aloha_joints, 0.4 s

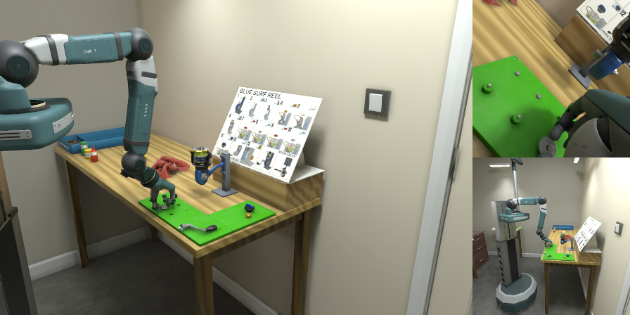R joints -34 77 116 -50 0, 389 244 814, 0 0 -100, 82 57 0, 10, tips 17 29 107, 18 63 108, 6 44 67. Torso joints 852. Base. Camera 419 -990 1391, 17 94 -30, 98 -18 0
[-0.602, 1.340, 2.027, -0.872, -0.001, 0.10, 0.017, 0.029, 0.107, 0.018, 0.063, 0.108, 0.006, 0.044, 0.067, 0.852, 0.000, 0.000, 0.000]

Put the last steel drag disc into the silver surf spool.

[-0.605, 1.249, 2.096, -0.851, -0.005, 0.00, 0.017, 0.032, 0.105, 0.019, 0.057, 0.106, 0.006, 0.045, 0.065, 0.852, 0.000, 0.000, 0.000]
